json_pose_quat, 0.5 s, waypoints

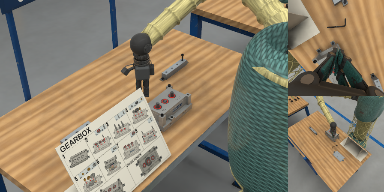R 644 -166 147, 0 0 -100, 59 -81 0, 4. Base. Camera -146 1079 1242, 43 -68 -60, -85 -52 -2
{"arm": {"position": [0.644, -0.166, 0.147], "rotation": [0.000, 0.951, 0.310, 0.001], "gripper": 0.004}, "base": [0.000, 0.000, 0.000]}

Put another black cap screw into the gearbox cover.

{"arm": {"position": [0.645, -0.166, 0.136], "gripper": 0.000}}
